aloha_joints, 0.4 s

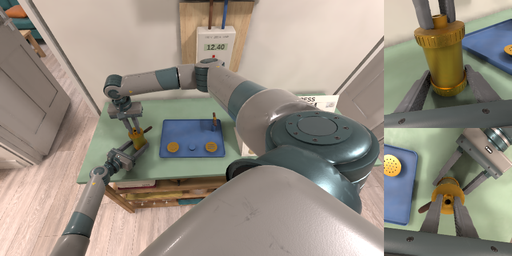R joints 67 33 -81 87 -109 85 -88, 650 -194 966, 0 0 -100, 62 78 0, 24. L joints 30 1 -49 55 -79 30 -86, 650 -197 857, 33 -89 -31, -94 -34 0, 71. Torso joints 893. Base. Head -44 52. Camera 111 -54 1611, 44 -43 -79, -69 -72 0
[0.527, 0.023, -0.859, 0.963, -1.372, 0.527, -1.507, 0.55, 1.176, 0.569, -1.422, 1.515, -1.903, 1.482, -1.535, 0.19, 0.893, 0.000, 0.000, 0.000, -0.767, 0.906]

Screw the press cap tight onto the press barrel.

[0.528, 0.022, -0.859, 0.962, -1.370, 0.528, -1.508, 0.47, 1.133, 0.562, -1.353, 1.516, -1.940, 1.524, -0.893, 0.00, 0.893, 0.000, 0.000, 0.000, -0.766, 0.906]
